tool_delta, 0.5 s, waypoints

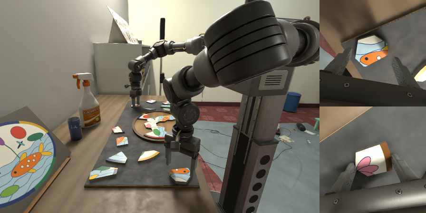R -170 416 1183, 0 100 0, 26 0 97, 75. L 81 393 472, 0 100 0, -82 0 57, 84. Camera 449, 1 34 94, 100 -2 0

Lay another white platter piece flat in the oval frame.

R496495478500500500492 L500500500499500498500
